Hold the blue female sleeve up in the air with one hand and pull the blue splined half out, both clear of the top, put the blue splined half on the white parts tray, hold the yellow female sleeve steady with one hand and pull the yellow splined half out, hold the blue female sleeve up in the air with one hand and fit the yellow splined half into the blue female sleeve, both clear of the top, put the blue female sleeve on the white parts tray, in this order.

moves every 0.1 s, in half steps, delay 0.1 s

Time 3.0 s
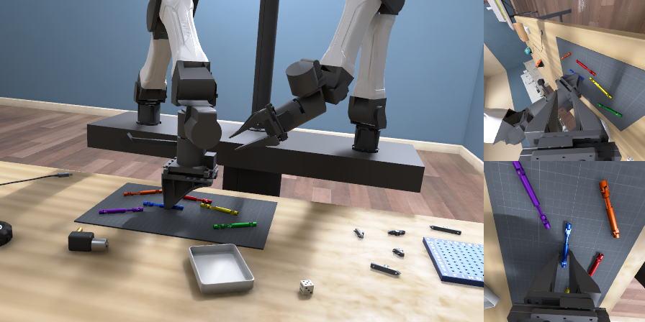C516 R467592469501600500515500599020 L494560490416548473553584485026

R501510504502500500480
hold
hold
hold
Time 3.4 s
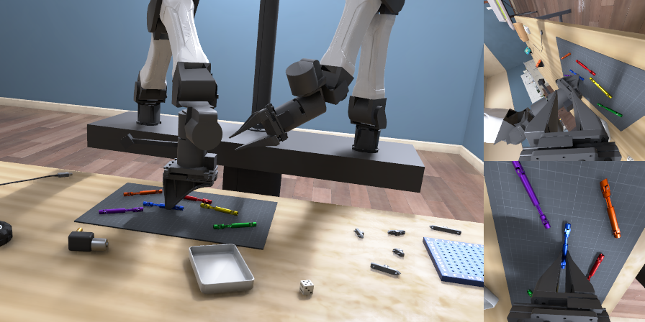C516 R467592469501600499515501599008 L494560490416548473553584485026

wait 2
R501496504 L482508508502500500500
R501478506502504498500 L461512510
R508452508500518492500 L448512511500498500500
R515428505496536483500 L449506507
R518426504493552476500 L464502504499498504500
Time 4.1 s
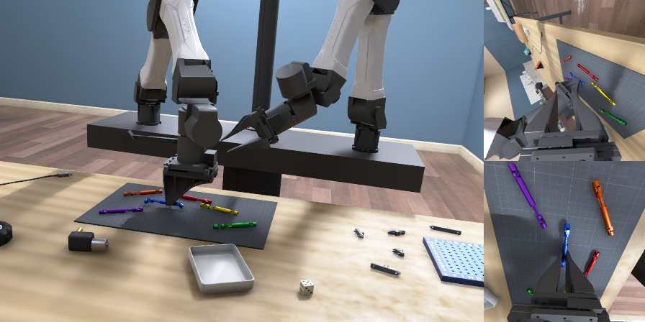C516 R467589471505600504508496600008 L488563492417549473553583486026

R517442506496562470500
R520462513503566470500
R521472517507568469500
R521476517511566468500
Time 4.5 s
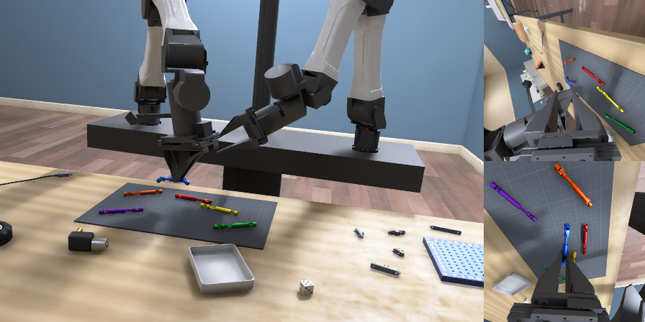C516 R471577472520598495556493583008 L484563492416547473552584486026

R519474517514566464500
R519474515516564465500
R519474515518562465500
R522476513520560464500
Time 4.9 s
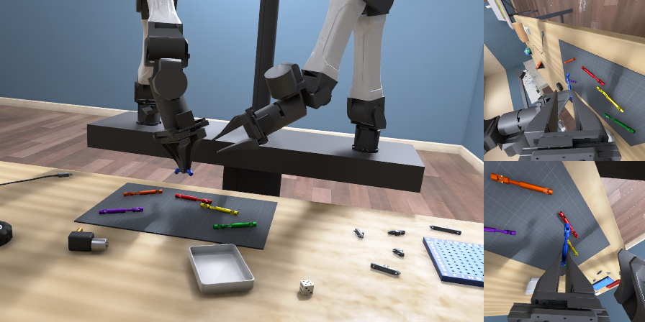C516 R474573476538592491583470548008 L484563492416547473552584486026

R519476515523560462500
R519476515527556461500
R517474514529552461500
R516476510523542468500
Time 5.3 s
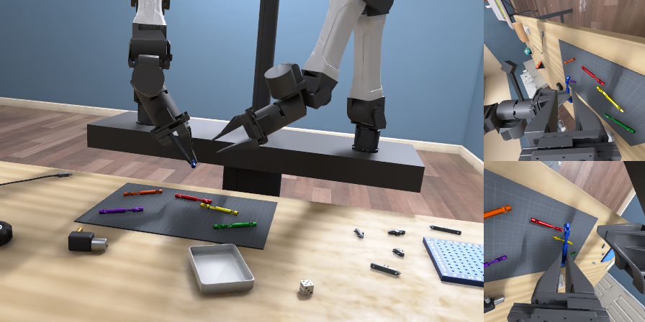C516 R478569479556582486583445506008 L484563492416547473552584486026

R511480507517528479500
R505486503509514488500
R502492500
hold
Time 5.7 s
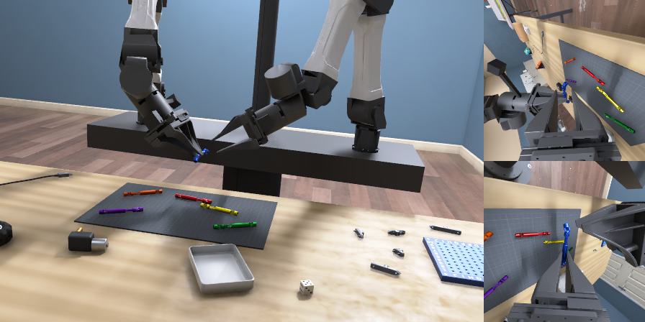C516 R481566480565574484572433481008 L484563492416547473552584486026

hold
hold
hold
hold
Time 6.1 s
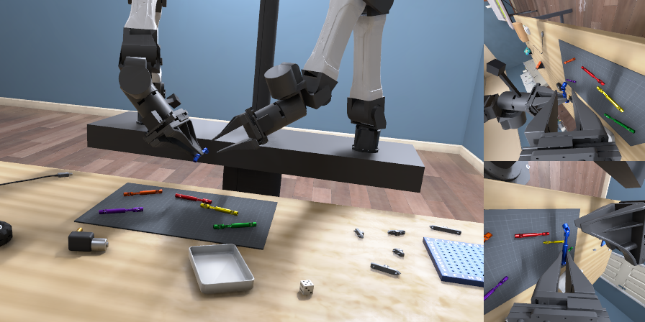C516 R481566480565574484572433480008 L484563492416547473552584486026

hold
hold
hold
hold
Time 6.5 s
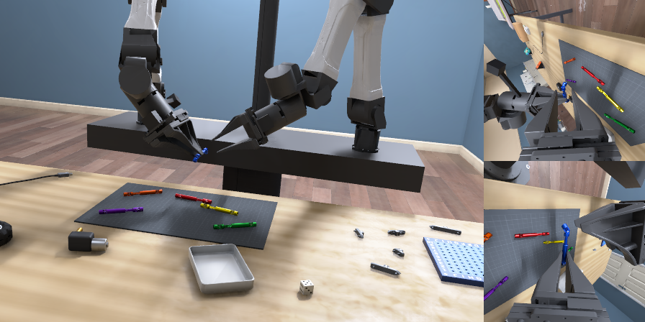C516 R481566480565574484572433480008 L484563492416547473552584486026

L491502496498498500496
L483504494
L477506493498498502500
L475508492
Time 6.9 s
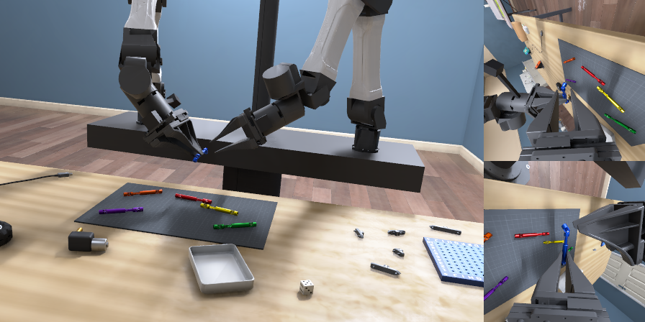C516 R481566480565574484572433480008 L483563492417547472553584486022

L479508493
L482506496
L488502497
hold
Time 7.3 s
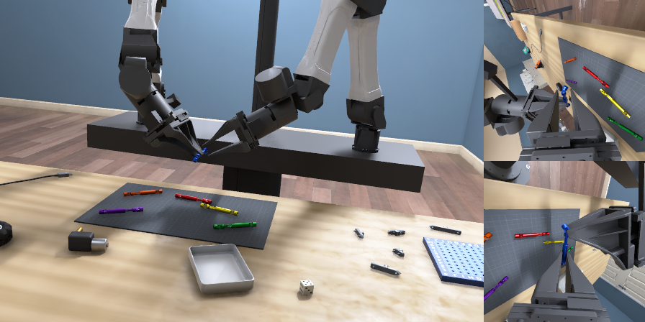C516 R481566480565574484572433480008 L479565490417547471552584485022

hold
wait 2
L496500499500500502494
L494500499502498502478
hold
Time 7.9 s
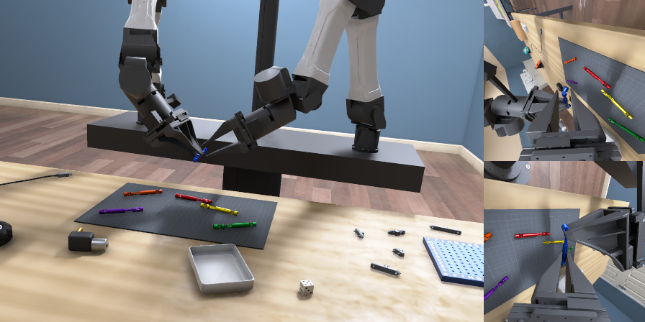C516 R481566480565574484572433480008 L478565490416546471552584485017

hold
L498500500500500500500
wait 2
R497494487494502501508 L502506517504506499508
R495492476489504502500 L508512530507510495500
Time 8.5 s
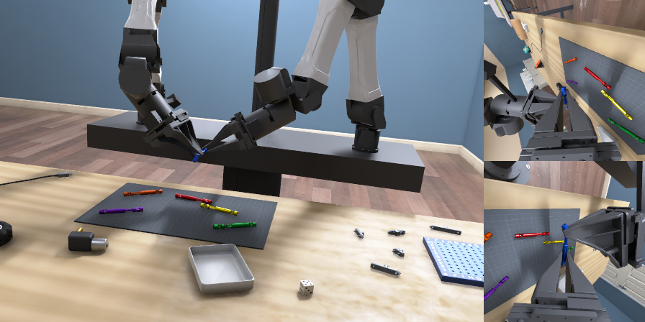C516 R481566480565574484572433480008 L478565490416546471552585486008

R494494472487504501500 L508516537509512496500
R494494470 L511518541
R494492472487502501500 L511516543
L513516544508510494500
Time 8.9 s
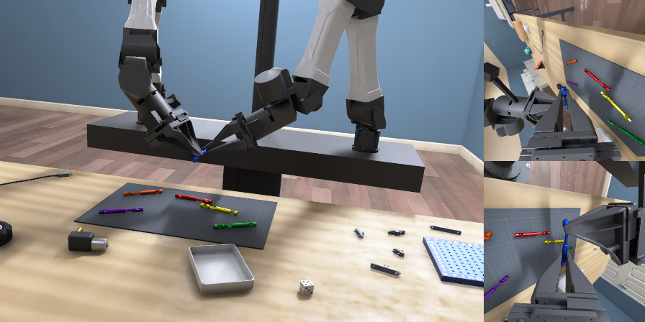C516 R480566480565574483572433480008 L479565493415546473551585486008

R496492472 L512516540
L511512533
R497494485 L508504526
L506498520
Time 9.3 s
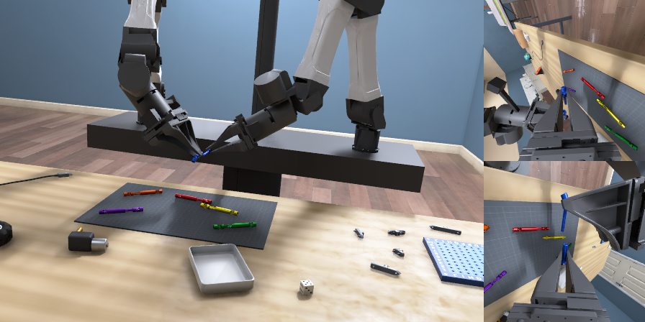C516 R480565478564574480572433483008 L480567498416548476552584486008

R497498497500502500500 L505498513500498500500
R498500502 L505498507
L503498505
hold
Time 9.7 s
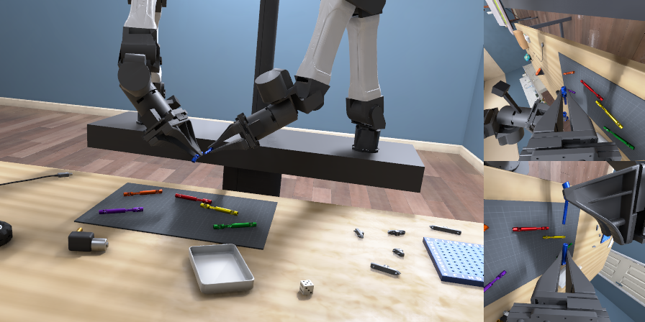C516 R480565478564574480572433483008 L481567500416549476553584486008

hold
R486500499500494510490 L502500484499498496490
R470500497497488522500 L502502464498496489500
R450502493494476538500 L501502433500494482500
R432506493494468552500 L505502405499490475500
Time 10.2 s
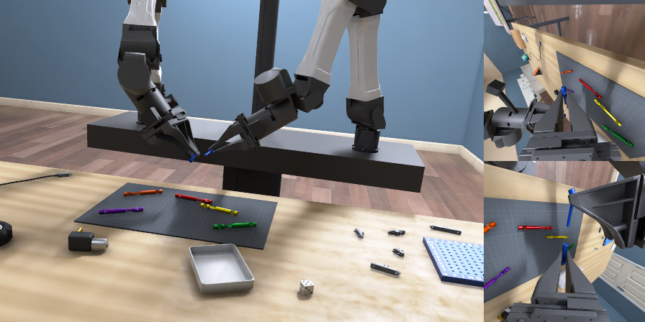C516 R478565478560578482577438486008 L481568497418552475556582487008

R420508492497460559500 L506506391498488471500
R415506493501456560500 L510514392499488467500
R419504494506454557500 L511518394499488467500
R425504496509454553500 L512518390499488467500
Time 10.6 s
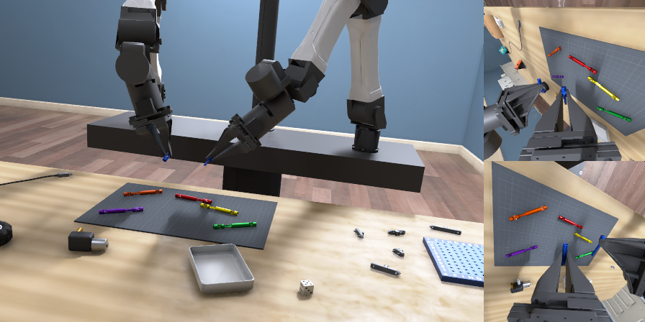C516 R463567476530595491595471510008 L482568478431566469571570491008

R440504495509464541500 L510516390497488467500
R458502497508474528500 L508514389497488467500
R478500497505486515500 L510514390497486469500
L512514390497486469500
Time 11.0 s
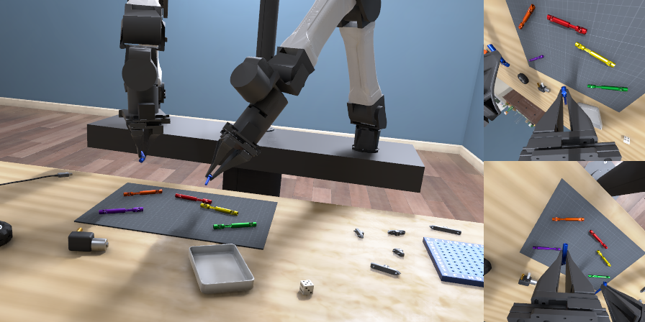C516 R450567475502600501594498534008 L484571456451579464585552497008

R500502498 L513516396497486469500
L510518400496488470500
L509518404496488472500
L511520406496488472500
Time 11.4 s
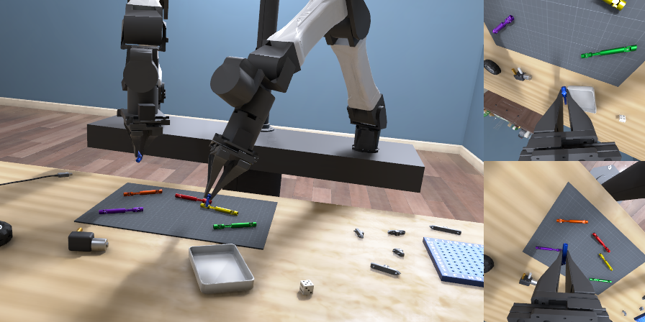C516 R449567475500600501593500536008 L486574435471586458594534504008

L511524414497490475500
L512532429499492477500
L514538456500494484500
L513538480500496490500
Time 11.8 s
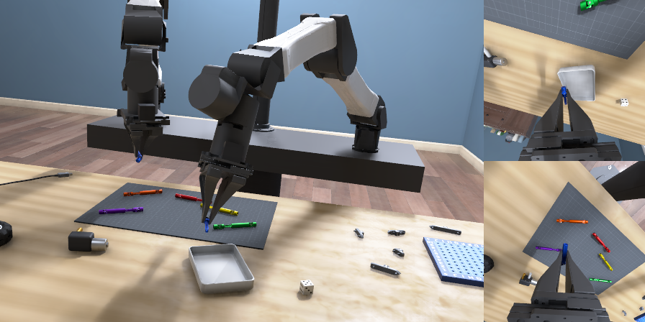C516 R449567475500600501593500536008 L487577418488588454598519510008

L510526494
hold
L502506498
hold
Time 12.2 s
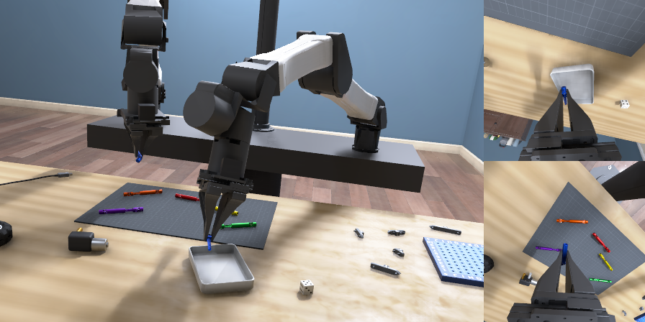C516 R449567475500600501593500536008 L488582415492588453598515511008

hold
L502516500
L500528500
L502536498502500498500
L504540501
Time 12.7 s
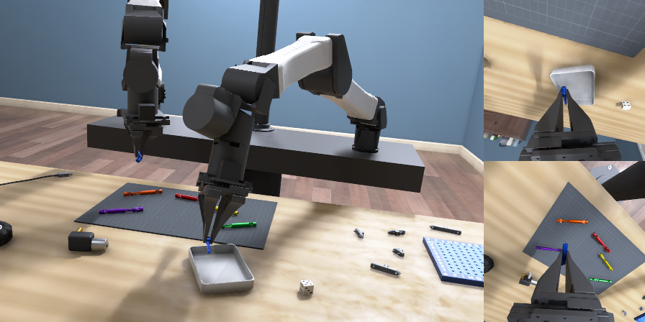C516 R449567475500600501593500536008 L488583415492588453598515511008

L502538502502502498500
L502532502500502498510
L500520502
hold
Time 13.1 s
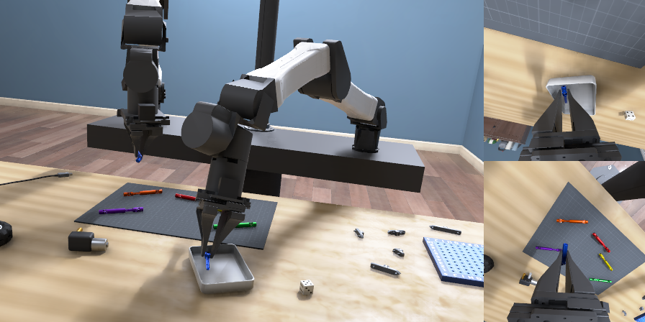C516 R449567475500600501593500536008 L488589415492588454598514510018

L504512501502500498500
L503512503
hold
hold
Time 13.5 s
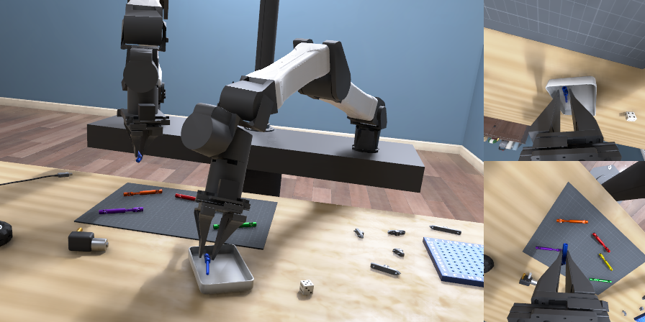C516 R449567475500600501593500536008 L488589415492588454598515510018

L503500503
L503482505
L504456511504502501500
R504504499 L511434517505506505508
R515512495 L514418536509512514500
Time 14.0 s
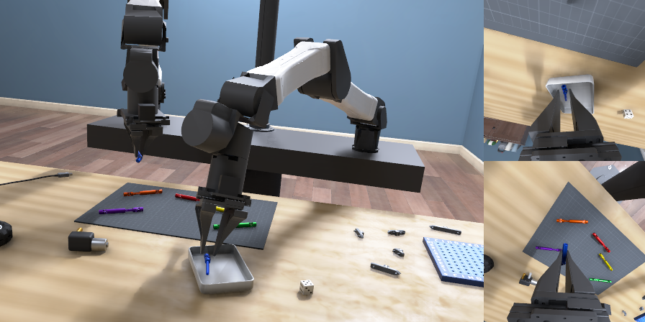C516 R449567475500600501593500536008 L489587416492589456599514510018

R531522491 L527420553514516520500
R556536486 L540430566519522525500
R576548482 L547446574523524528500
R584556480 L553462586526526530500
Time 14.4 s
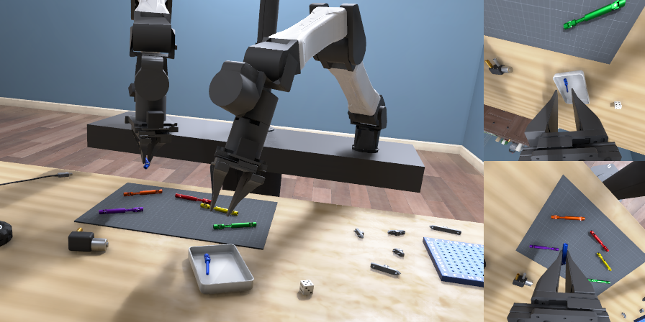C516 R455571474500600502593500536008 L493572426477591465597525501026

R578562481498500500500 L553470592526528530500
R554566486 L553468594524528532500
R531568491 L552464589521528535500
R517558496 L552460589520528537500
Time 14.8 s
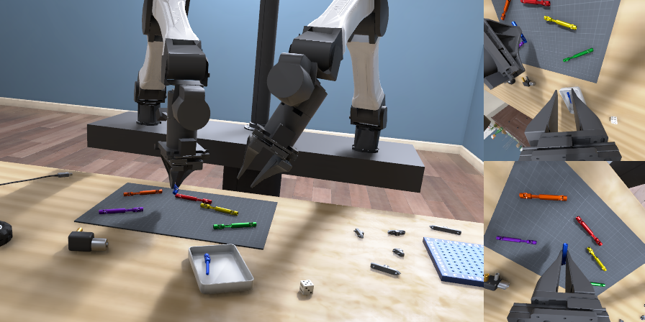C516 R470583470500600500593500536008 L503566443453588487588546490026

R507544497 L552460589518526539500
R502530500 L549460591516524540500
R501522504502500500514 L548462589516522538500
L539468572511518531500
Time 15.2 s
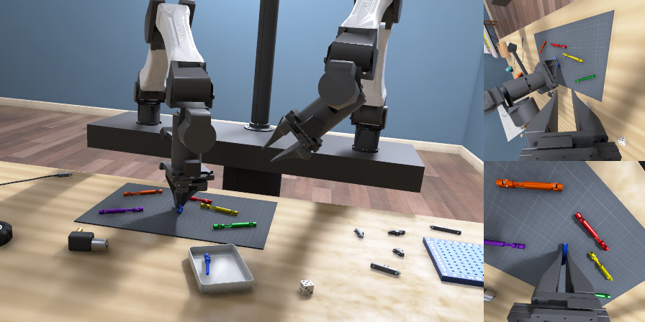C516 R472591469500600500593500537008 L513558460431572508571569483026

R499510504 L529476552507512522500
L516486528503506513500
hold
hold
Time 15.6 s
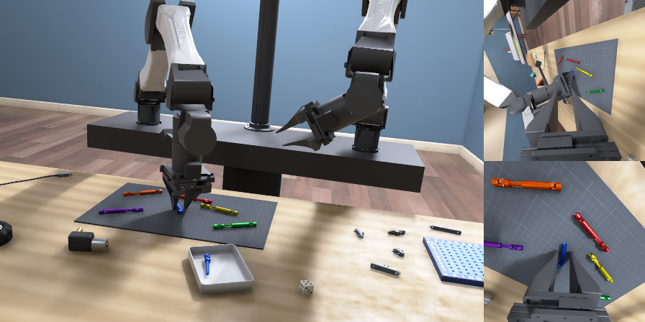C516 R472592469501600500593499536022 L519554471422559518557580482026

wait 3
R497496503
R499478504502500500504
R507448504498490498500
R516422502493480494500
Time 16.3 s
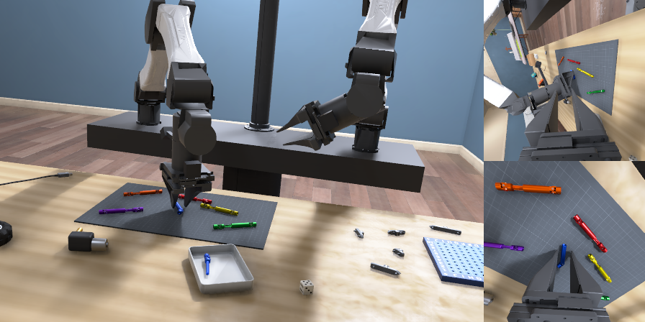C516 R472590470500600502593499537026 L519554471421559518556581482026

R531428501487460487500
R542454503484444482500
R545482510484436482500
R544500514483434484500
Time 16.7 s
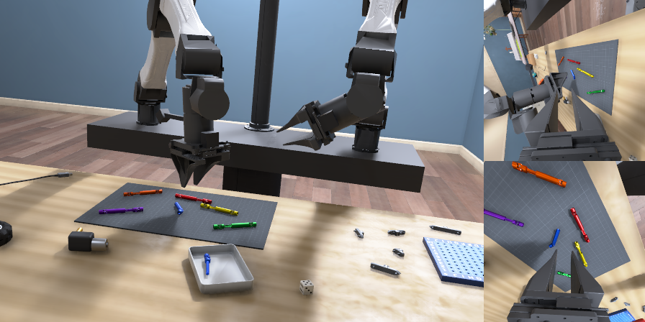C516 R478579471510599495578495563026 L519554471421559518556581482026

R544514514481436485500
R541524511480442487500
R527526508486462491500
R513524505493482494500
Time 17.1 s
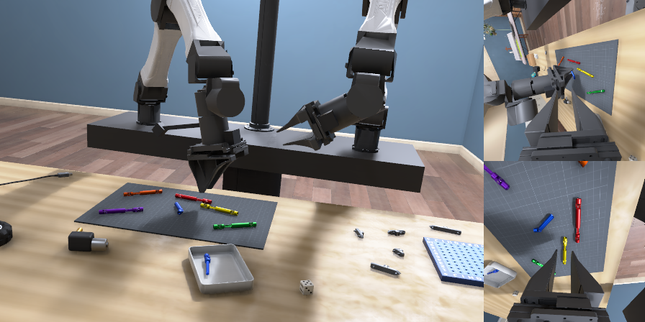C516 R486583473522597490546499589026 L519554471421559518556581482026

R508514502
hold
R502502500
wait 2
R500510498
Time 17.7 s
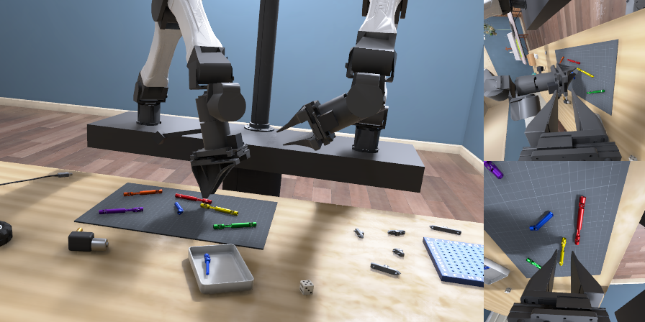C516 R487585474524596489542500591026 L519554471421559518556581482026

R501520494
R505528495
R505528497500498500494
R501528496
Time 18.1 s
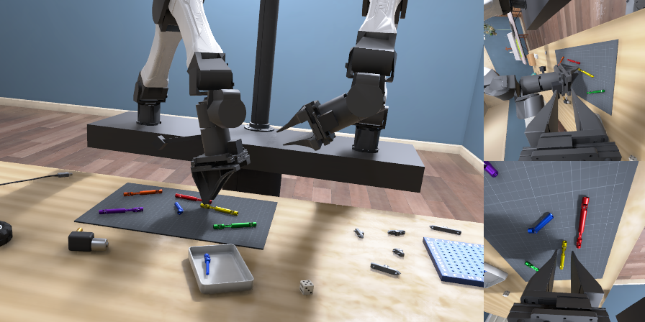C516 R487589473524596489542500591026 L519554471421559518556581482026

R498526498
hold
R499510504
R499510504502500500480
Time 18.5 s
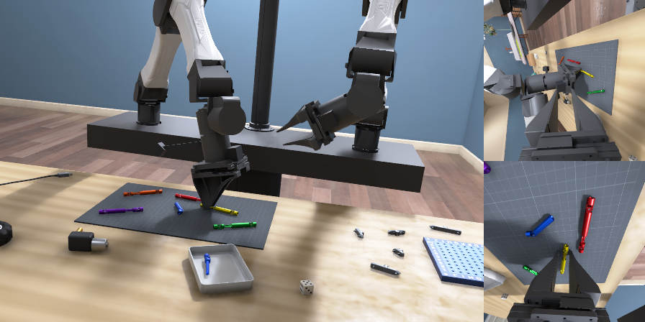C516 R488591472525596488541500591020 L519554471421559518556581482026

hold
hold
hold
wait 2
R498496502
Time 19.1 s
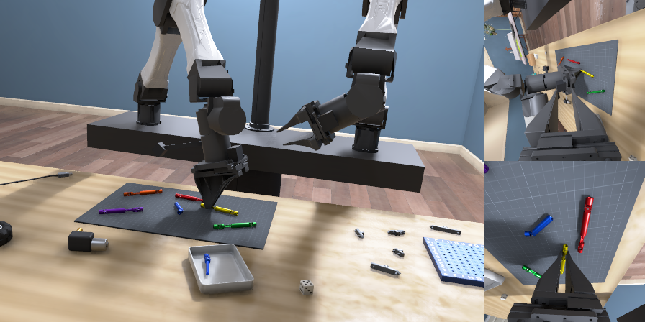C516 R488591472525596489541500591007 L519554471421559518556581482026

R497476503500502498500
R496448507500518492500
R499424512499536485500
R497424516501554478500
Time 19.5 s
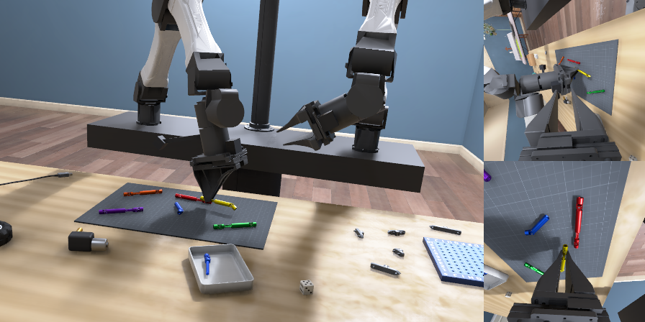C516 R487586474527596488548498587007 L519554471421559518556581482026

R496442520502562472500 L500498502
R492462525507566469500 L487500505
R492472527510566465500 L470504508
R494474527512564464500 L439514515500500502500
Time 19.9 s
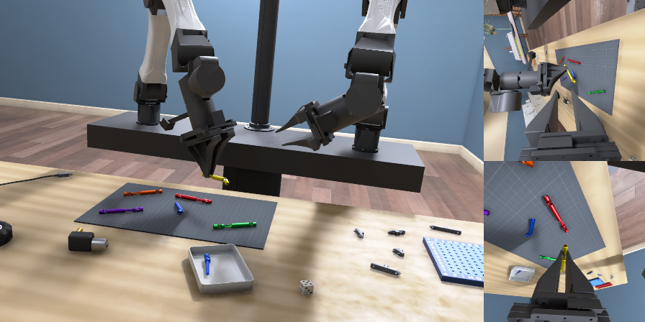C516 R486575478537590477579483559007 L517554472421559518556581482026

R494472527513564462500 L416522520500498502500
R492472525513562460500 L405528524500498502500
R490472524514560458500 L404530526500498502500
R492472527516558454500 L402532525500496502500
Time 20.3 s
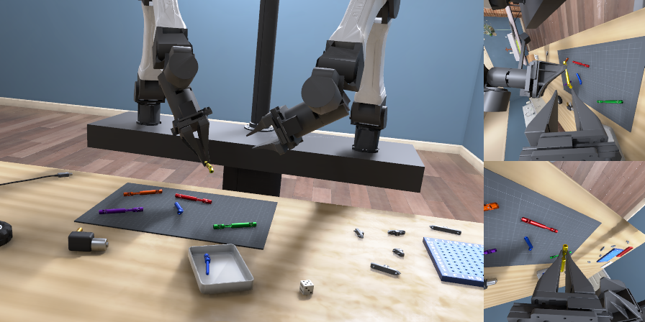C516 R484570483547582467588457519007 L501558475420558517555582482026

R494472527518554455500 L406532524
R495476521517542463500 L424528520502498500500
R497482514510528474500 L446522512
R498488508 L468512507
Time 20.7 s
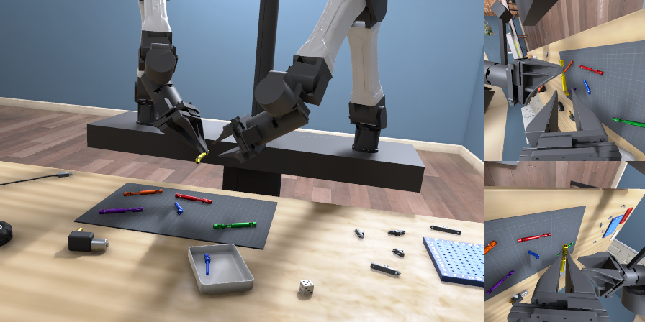C516 R483566488555572458574435484007 L484564479419557516555582483026

R499494504501506494500
L496502499
hold
hold
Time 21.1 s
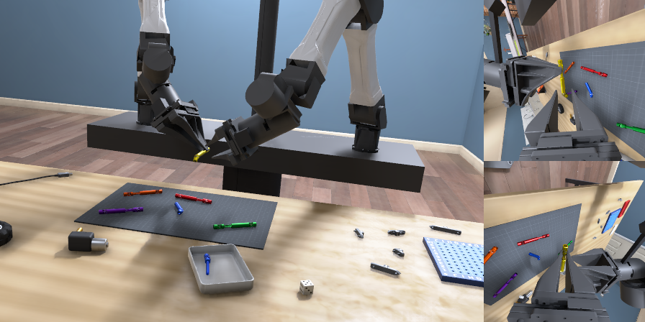C516 R483565489556571457571432480007 L482564480419557516554582483026

hold
hold
hold
hold
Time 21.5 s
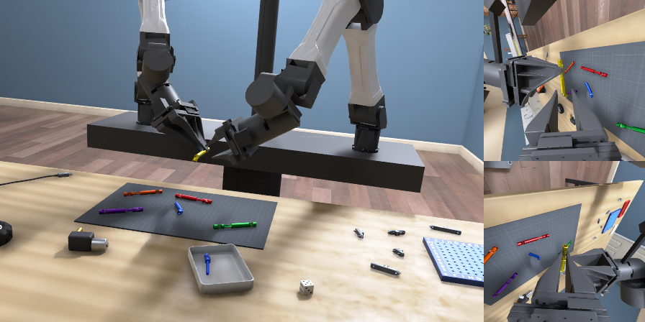C516 R483565489556571457571432480007 L482564480419557516554582483026

hold
hold
L496502499500498502496
L489504502
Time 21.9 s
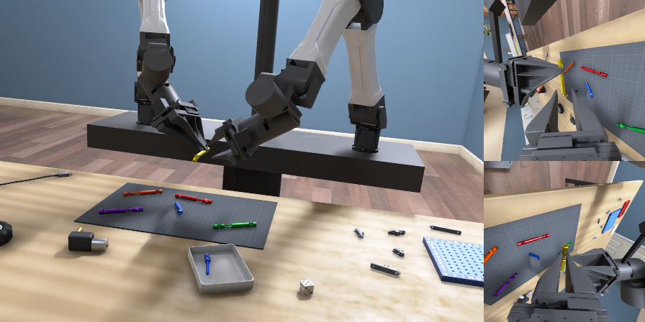C516 R483565489556571457571432480007 L482564480419557516554582483026

L485508505498498502500
L479510510
L475512509500500502500
L478516507
